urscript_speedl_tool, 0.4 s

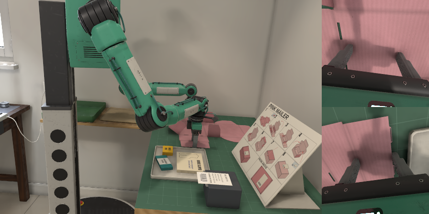R 198 562 1275, 0 100 4, -5 4 -100, 71. L 208 562 1555, 7 100 -1, -19 0 -98, 96. Base. Camera 577, 1 29 96, 100 -5 0

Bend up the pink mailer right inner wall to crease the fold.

speedl(in_tool([0.000, -0.023, -0.062, 0.00, 0.00, 0.00]), a=5) # right
rq_move(93) # right
speedl(in_tool([0.000, 0.000, 0.000, 0.00, 0.00, 0.00]), a=5) # left
rq_move(32) # left
set_base([0.000, 0.000, 0.000])
